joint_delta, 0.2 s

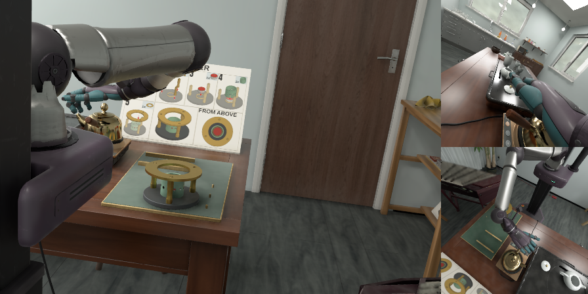R joints 24 87 64 54 -5 59 -83, 657 190 913, -13 40 -91, 16 91 38, 0, tips 65 96 79, 24 80 105, 5 84 111, -13 79 106, -32 68 91. Torso joints 738. Camera -585 -377 1271, 95 14 -28, 18 -98 11

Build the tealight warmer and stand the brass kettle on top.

R505530495505496483473500t499500500i500500500m500500500l500501501
